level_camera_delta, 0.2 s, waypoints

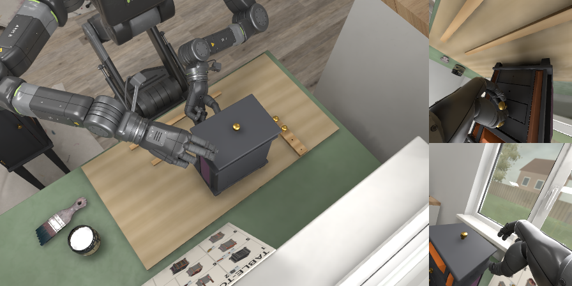R -26 799 362, 61 79 2, 71 -53 -47, 60, tips 15 9 125, 24 84 125, 7 84 126, -10 40 66, -22 39 59. L 18 951 502, 59 -4 -80, 54 -72 43, 17, tips 15 -30 124, 24 -62 125, 6 -62 125, -10 -42 56, -22 -42 51. Base. Camera 1887, 1 90 43, 100 -1 0

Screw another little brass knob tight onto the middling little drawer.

R500500500500500500501t500500500i500500500m500500500r500500500l500500500 L499500500470501545499t500500500i500500500m500499500r500500502l501501502 B500500500
